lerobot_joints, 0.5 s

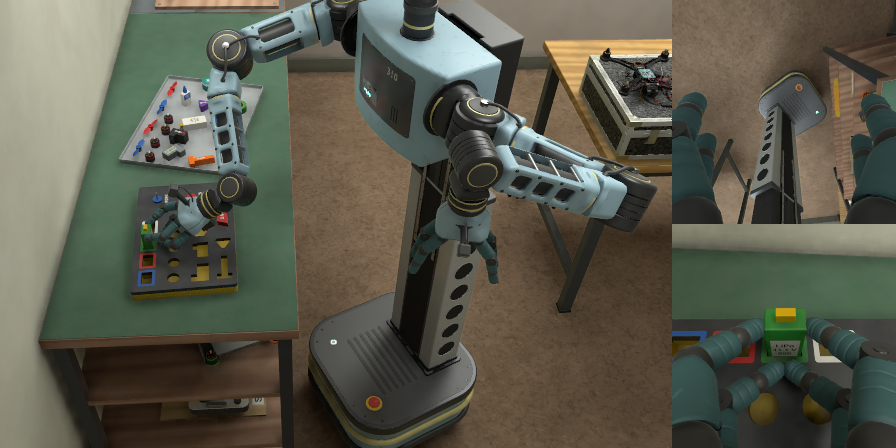R joints 78 19 -120 86 -161 77 31, 598 -139 908, 79 -32 -53, -36 -93 2, 26, tips 18 -20 131, 19 23 131, -19 7 126, -19 -7 126. L joints 98 118 -68 135 -71 113 -17, 235 422 1173, 0 0 -100, 80 -60 0, 112, tips 19 66 131, 19 -66 131, -19 -66 131, -19 66 131. Torso joints 783. Base. Camera 821 1028 2046, -36 -62 -70, -88 48 3
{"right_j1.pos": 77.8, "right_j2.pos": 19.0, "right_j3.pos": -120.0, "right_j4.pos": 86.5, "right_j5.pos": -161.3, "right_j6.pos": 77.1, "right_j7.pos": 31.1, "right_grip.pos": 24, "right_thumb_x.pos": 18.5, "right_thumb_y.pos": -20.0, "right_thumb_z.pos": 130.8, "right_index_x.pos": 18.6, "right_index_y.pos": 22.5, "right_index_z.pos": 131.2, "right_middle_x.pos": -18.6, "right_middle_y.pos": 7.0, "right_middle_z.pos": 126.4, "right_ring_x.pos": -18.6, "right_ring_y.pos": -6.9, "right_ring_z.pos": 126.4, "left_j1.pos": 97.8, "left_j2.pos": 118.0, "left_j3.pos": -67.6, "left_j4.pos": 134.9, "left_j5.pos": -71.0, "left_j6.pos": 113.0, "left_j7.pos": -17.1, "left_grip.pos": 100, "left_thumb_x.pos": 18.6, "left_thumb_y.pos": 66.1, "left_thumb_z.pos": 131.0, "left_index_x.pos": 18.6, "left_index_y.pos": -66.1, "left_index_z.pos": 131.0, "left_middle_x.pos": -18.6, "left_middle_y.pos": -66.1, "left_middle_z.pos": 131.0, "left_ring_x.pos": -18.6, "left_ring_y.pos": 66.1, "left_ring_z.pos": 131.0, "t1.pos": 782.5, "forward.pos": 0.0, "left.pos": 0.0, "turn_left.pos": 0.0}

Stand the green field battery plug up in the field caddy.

{"right_j1.pos": 77.6, "right_j2.pos": 18.9, "right_j3.pos": -120.0, "right_j4.pos": 86.1, "right_j5.pos": -161.4, "right_j6.pos": 77.0, "right_j7.pos": 31.1, "right_grip.pos": 26, "right_thumb_x.pos": 18.5, "right_thumb_y.pos": -22.3, "right_thumb_z.pos": 131.0, "right_index_x.pos": 18.6, "right_index_y.pos": 24.7, "right_index_z.pos": 131.2, "right_middle_x.pos": -18.6, "right_middle_y.pos": 9.2, "right_middle_z.pos": 126.7, "right_ring_x.pos": -18.6, "right_ring_y.pos": -9.1, "right_ring_z.pos": 126.7, "left_j1.pos": 97.8, "left_j2.pos": 118.0, "left_j3.pos": -67.6, "left_j4.pos": 135.0, "left_j5.pos": -71.1, "left_j6.pos": 113.0, "left_j7.pos": -17.1, "left_grip.pos": 100, "left_thumb_x.pos": 18.6, "left_thumb_y.pos": 66.1, "left_thumb_z.pos": 131.0, "left_index_x.pos": 18.6, "left_index_y.pos": -66.1, "left_index_z.pos": 131.0, "left_middle_x.pos": -18.6, "left_middle_y.pos": -66.1, "left_middle_z.pos": 131.0, "left_ring_x.pos": -18.6, "left_ring_y.pos": 66.2, "left_ring_z.pos": 131.0, "t1.pos": 782.5, "forward.pos": 0.0, "left.pos": 0.0, "turn_left.pos": 0.0}
